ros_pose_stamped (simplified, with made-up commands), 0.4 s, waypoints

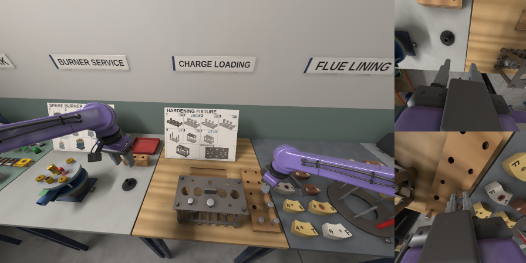R 444 -279 927, 0 0 -100, 61 -79 0, 16. L 441 309 1066, 0 0 -100, -12 -99 0, 47. Base. Camera 136 5 1483, 77 5 -63, 7 -100 0
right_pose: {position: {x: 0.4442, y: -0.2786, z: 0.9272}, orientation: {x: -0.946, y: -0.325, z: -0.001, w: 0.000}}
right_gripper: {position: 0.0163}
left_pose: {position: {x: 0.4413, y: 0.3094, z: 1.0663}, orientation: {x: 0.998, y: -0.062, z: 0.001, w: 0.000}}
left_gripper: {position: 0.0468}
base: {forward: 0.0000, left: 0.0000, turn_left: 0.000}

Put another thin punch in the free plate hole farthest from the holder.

right_pose: {position: {x: 0.4684, y: -0.1682, z: 1.0281}, orientation: {x: -0.946, y: -0.325, z: 0.000, w: 0.000}}
right_gripper: {position: 0.0000}
left_pose: {position: {x: 0.4409, y: 0.3097, z: 1.0665}, orientation: {x: 0.998, y: -0.062, z: 0.001, w: 0.000}}
base: {forward: 0.0000, left: 0.0000, turn_left: 0.001}
